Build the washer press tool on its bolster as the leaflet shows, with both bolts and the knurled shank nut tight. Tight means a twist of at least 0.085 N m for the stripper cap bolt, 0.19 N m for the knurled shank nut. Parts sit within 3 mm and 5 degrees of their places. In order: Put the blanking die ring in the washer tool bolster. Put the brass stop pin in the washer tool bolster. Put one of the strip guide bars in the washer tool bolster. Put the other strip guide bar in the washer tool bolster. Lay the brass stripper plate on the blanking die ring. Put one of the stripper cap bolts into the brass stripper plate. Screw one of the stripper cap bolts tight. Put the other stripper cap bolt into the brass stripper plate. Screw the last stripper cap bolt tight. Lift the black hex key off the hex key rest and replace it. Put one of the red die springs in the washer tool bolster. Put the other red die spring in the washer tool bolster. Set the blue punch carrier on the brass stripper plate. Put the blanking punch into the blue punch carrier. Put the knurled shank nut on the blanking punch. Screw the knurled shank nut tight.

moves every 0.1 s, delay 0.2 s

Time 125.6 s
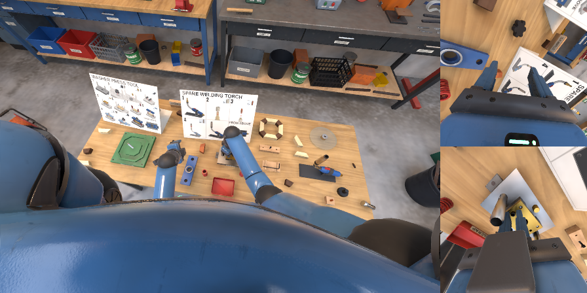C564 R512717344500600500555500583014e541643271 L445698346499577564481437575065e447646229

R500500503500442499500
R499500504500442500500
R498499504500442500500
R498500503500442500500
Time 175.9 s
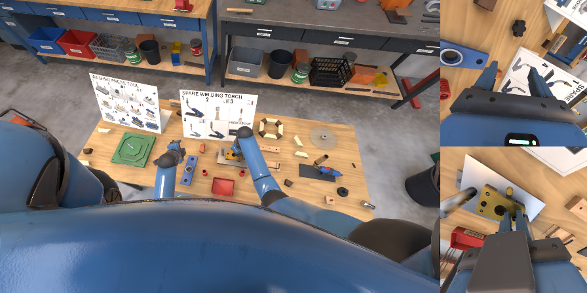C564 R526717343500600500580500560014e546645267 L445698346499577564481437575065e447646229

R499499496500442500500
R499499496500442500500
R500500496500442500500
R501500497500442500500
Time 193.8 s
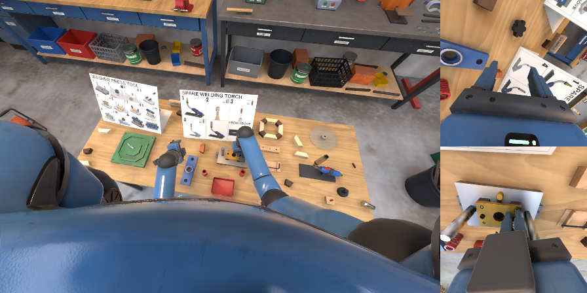C564 R527717344500600500600500501009e546645267 L445698346499577564481437575065e447646229

R501499500501511500500
hold
hold
R500499500500499500515
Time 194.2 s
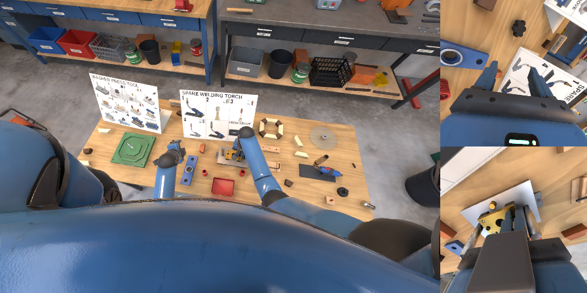C564 R527717343500600500592500461009e546646267 L445698346499577564481437575065e447646229

R500499500500499500505
R500499500500499500500
R500499500500495500500
R499500500500476500500
R500500500500456499500
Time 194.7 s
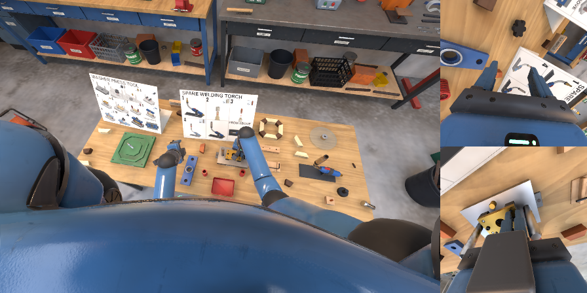C564 R527717344500600500593500462013e546645267 L445698346499577564481437575065e447646229

R498500499500446500500
R497500499500444500500
R497500499500444500500
R497500498500444500500
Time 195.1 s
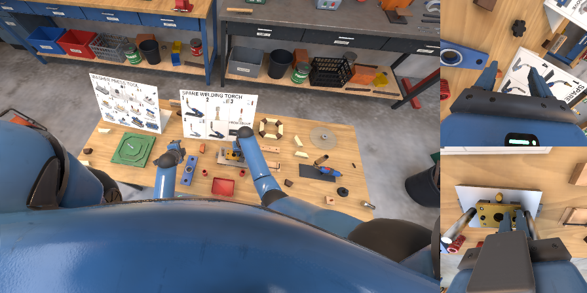C564 R526717344500600500596500529014e546645267 L445698346499577564481437575065e447646229

R497500497500443500500
R498500497500447500500
R499499498500468500500
R500499499500489499500
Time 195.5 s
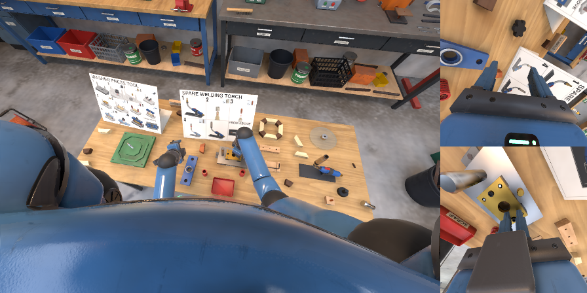C564 R525717343500600500549500587014e546646266 L445698346499577564481437575065e447646229

R500500499
hold
R500500500500501500487
hold
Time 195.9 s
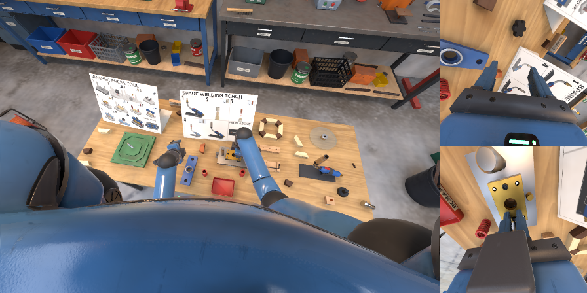C564 R525717342501600500522500598014e546646266 L445698346499577564481437575065e447646229

hold
R500500500500501501500
R500500500500505501500
R501500502500524500500
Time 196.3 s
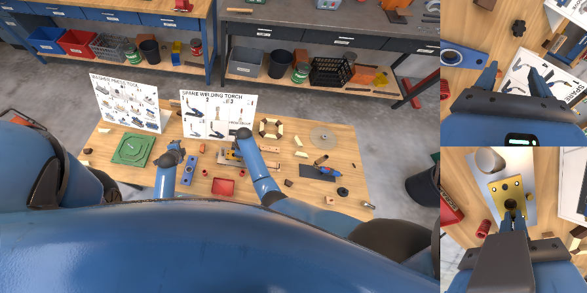C564 R525717342500600500523500597009e546646266 L445698346499577564481437575065e447646229

R502500503500545500500
R502500503500554500500
R502500503500556500500
R503500502500556500500
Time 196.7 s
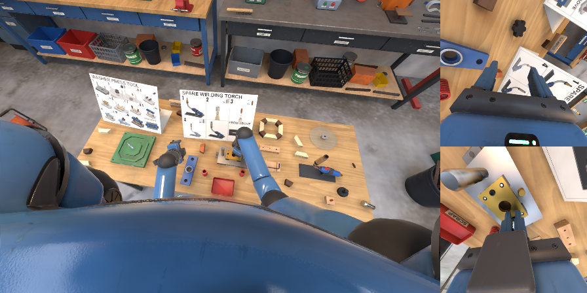C564 R526717343500600500572500569008e546645267 L445698346499577564481437575065e447646229

R504500502500557500500
R504500501500558500500
R504500500500554500500
R502500499500533500500
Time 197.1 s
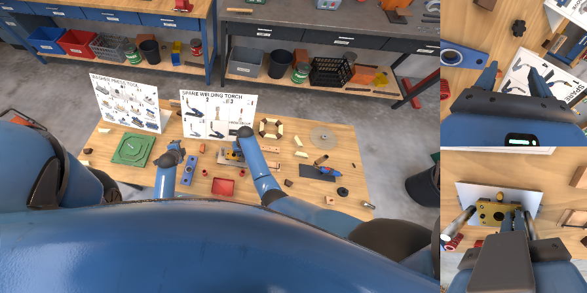C564 R527717344500600500599500490009e546645268 L445698346499577564481437575065e447646229

R501500499500511500500
hold
hold
R500500500500500500515
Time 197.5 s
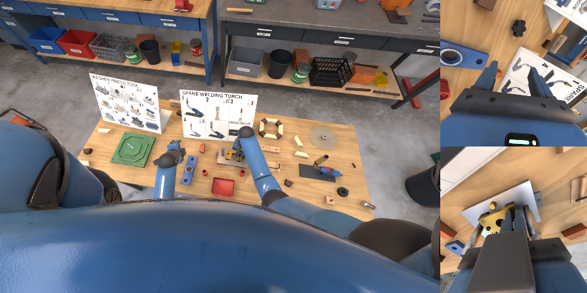C564 R528717344500600500592500461009e546645267 L445698346499577564481437575065e447646229

R500500500500500500505
hold
hold
hold
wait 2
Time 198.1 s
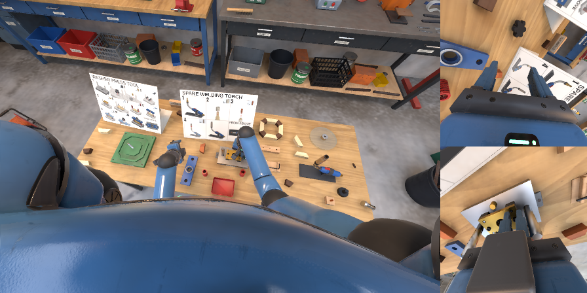C564 R528717344500600500592500461014e546645267 L445698346499577564481437575065e448646229

hold
hold
hold
hold
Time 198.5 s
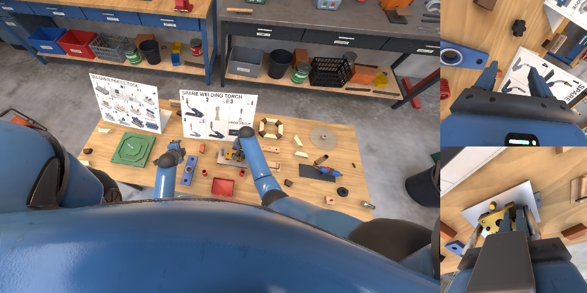C564 R527717344500600500592500461014e546645267 L445698346499577564481437575065e447646229

R500496499
R500490499
R500482500
R500475500
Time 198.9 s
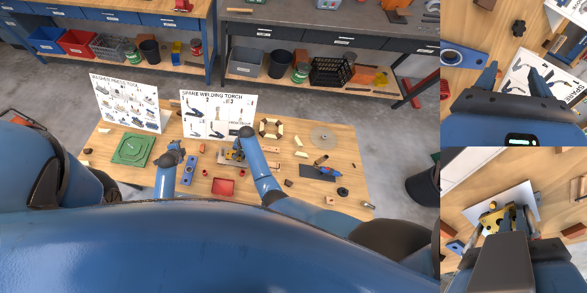C564 R528715343500600500592500461014e546646266 L445698346499577564481437575065e447646229

R500471500
R500470500
R500477500
R500486500
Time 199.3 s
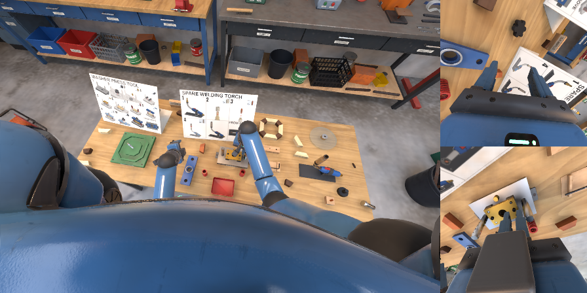C564 R528704344500600500592500461014e547646266 L445698346499577564481437575065e447646229

hold
hold
R500500500
hold
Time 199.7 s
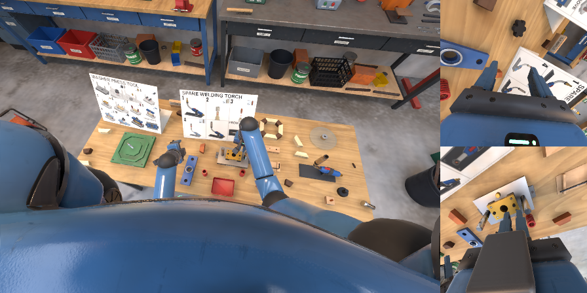C564 R528699344500600500592500461014e546646266 L445698346499577564481437575065e447646229

R501499500501500500540
R506498500502503499540
R512497499505508499540
R521496499509513500540
R529494498512518500540
